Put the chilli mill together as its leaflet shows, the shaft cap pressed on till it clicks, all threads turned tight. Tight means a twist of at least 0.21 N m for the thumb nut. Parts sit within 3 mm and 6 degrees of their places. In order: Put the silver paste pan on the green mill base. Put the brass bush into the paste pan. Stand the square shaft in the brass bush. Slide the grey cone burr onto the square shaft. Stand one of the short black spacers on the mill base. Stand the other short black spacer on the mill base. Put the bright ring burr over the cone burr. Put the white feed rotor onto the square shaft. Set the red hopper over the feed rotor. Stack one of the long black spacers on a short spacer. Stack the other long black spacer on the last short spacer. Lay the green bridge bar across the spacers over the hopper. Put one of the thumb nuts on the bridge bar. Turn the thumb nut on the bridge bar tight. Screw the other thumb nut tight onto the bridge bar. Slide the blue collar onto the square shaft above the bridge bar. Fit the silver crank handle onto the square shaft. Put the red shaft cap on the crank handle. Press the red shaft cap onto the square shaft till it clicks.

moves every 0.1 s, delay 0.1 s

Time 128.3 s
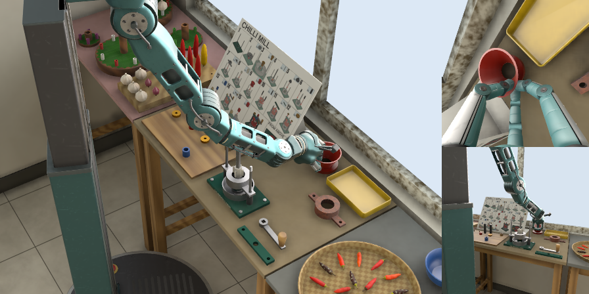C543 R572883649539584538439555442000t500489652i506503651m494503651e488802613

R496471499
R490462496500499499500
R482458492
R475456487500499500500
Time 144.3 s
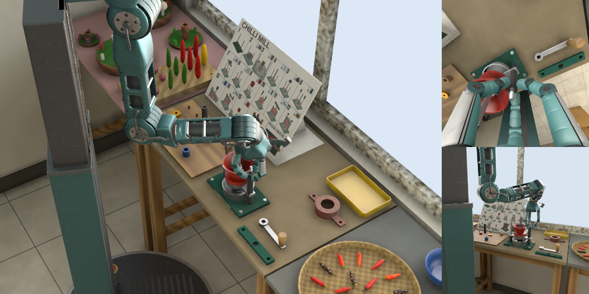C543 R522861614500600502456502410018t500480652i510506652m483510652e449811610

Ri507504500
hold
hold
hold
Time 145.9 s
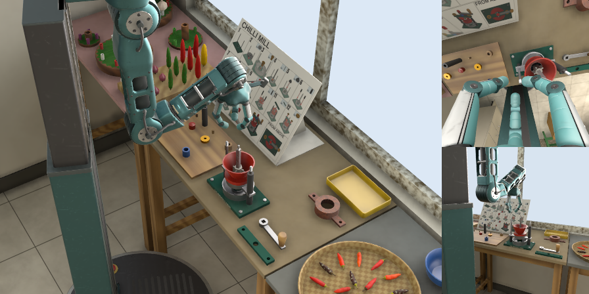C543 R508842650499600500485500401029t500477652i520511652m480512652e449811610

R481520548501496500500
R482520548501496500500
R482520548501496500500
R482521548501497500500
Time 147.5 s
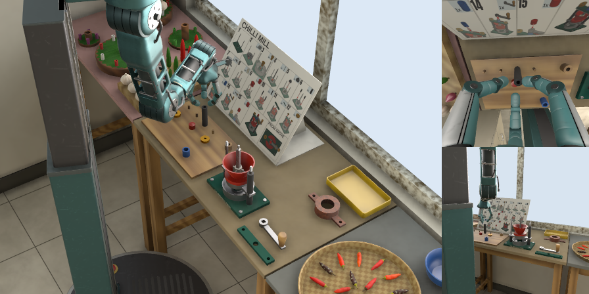C543 R486868705500600500501500400029t500477652i520511652m480512652e458808628

R501515500t500504500i496498500m504498500
R500510500t500504500
R500505500t500504500i496498500m504498500
Rt500504500i496498500m504498500
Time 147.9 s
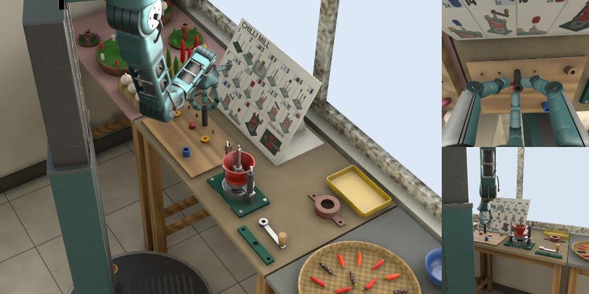C543 R487873705500600500501500400023t500480652i517510652m483510652e459808628

Rt500504500i496498500m504498500
R500500500t500504500i501500500m499500500
Rt500504501
Rt500504500
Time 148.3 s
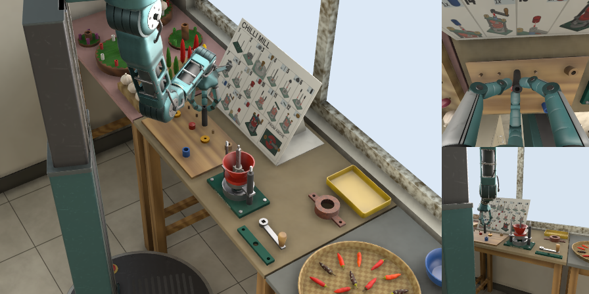C543 R487873705500600500501500400017t500485652i515509653m484509653e459808628

Rt500505500
Rt500506500
hold
Rt500505500
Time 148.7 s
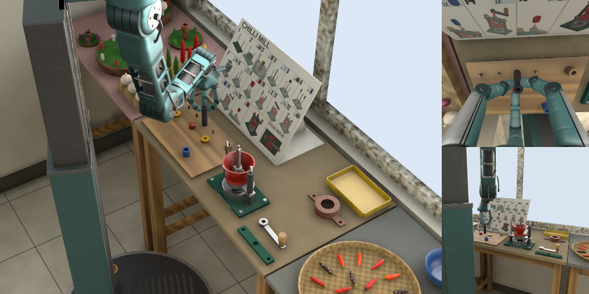C543 R487873705500600500501500400016t500490653i517510653m483510653e458808628

Rt500503498i495497498m505497498
Rt500505496i491495496m509495496
R500497499i491495496m509495496
R501484498
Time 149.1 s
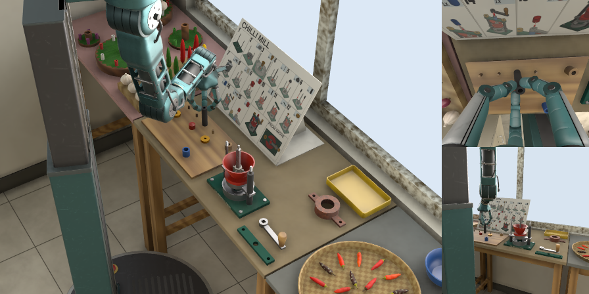C543 R487873705500600500501500400011t500494652i515509652m484509652e458808628

R502469495
R506462481
R510463465499500501500i492495496m509495496
R513467455t500504498i491494495m510494495
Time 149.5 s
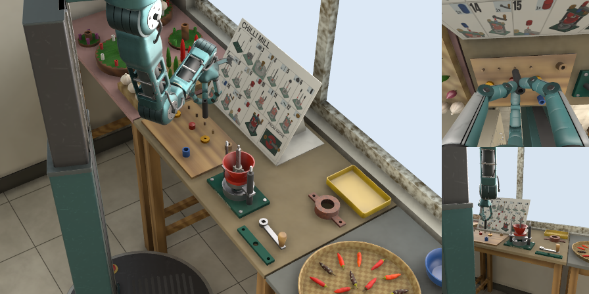C543 R488863702500600500501500400010t500495651i515508652m485509652e458809625

R514470452t500505497i490494494m511493494
R514472451498500500500i489493494
R514472452m511493494
R515473452498500500500m511493494
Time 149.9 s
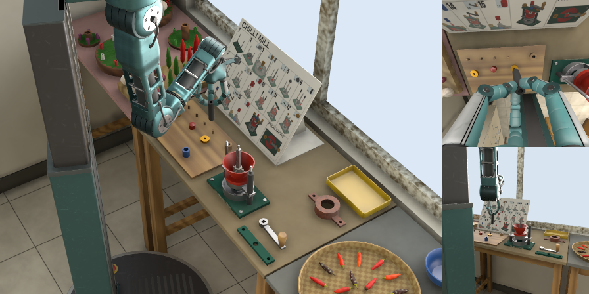C543 R493850682500600499501499400009t500495650i514508651m485509652e454810615

R515473451498500500500t500504498m511493494
R514473451m511493494
R514473452498500501500m511493494
R514478453497500501500m511493494
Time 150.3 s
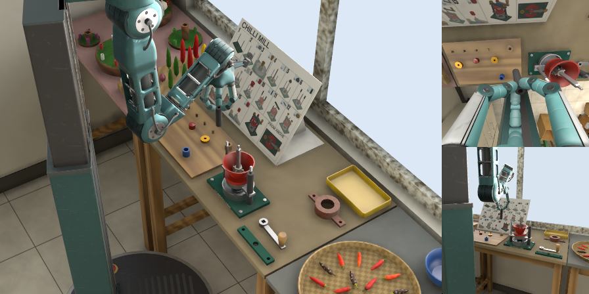C543 R499838662500600498500498400009t500495650i514508651m485509652e451811611

R514485457m511493494
R509498472m511493494
R505509487m511493494
R501510496m511492494
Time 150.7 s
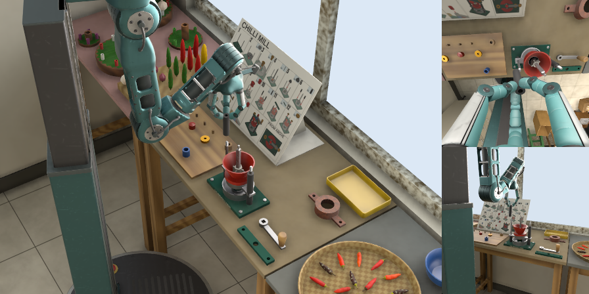C543 R504832645499600497500497400009t500495650i514508651m485509652e453811611

Rm511492493
R500500500499500500500m511492493
Rm511492493
Rt500503498i489493494m511492494
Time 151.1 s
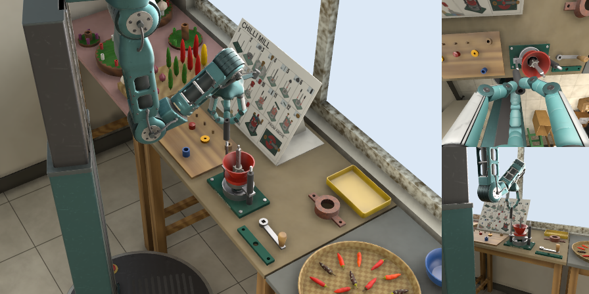C543 R504834644499600495500495400009t500495650i514508651m485509651e452811611

R501501500498500500500i489493494m511492494
R500502501496500500500i489493494m511492494
R500503501494500500500i489493494m511492494
R500504501495500499500t500503499i489493494m511492494
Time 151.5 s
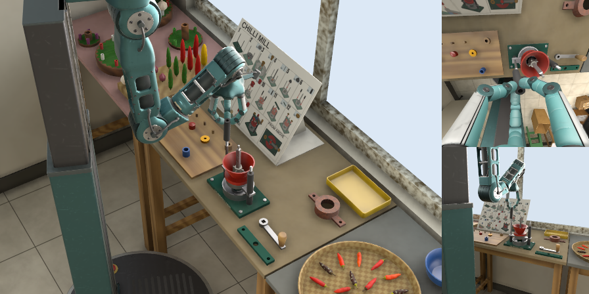C543 R504835644499600492500492400009t500495650i514508651m485509651e452811611

R501505501497500499500i489493494m511492494
R500506500499500500500i489493494m511492494
R500506500i489492494m511492494
R500505500i489492494m511492494
